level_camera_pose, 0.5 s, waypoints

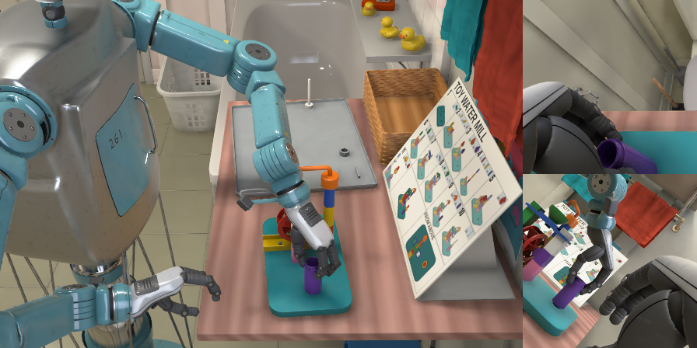R -138 832 756, 64 74 19, 71 -67 21, 36, tips 15 21 125, 21 72 125, 5 73 126. L 66 845 848, 0 100 1, -71 -1 70, 26, tips 16 -25 124, 21 -66 125, 4 -67 125. Base. Camera 930, -2 59 81, 100 4 0
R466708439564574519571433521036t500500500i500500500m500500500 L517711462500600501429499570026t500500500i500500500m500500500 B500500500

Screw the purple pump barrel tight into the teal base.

Ri500501500 L517711462500600500494500600011t500485496i499509498m501506498
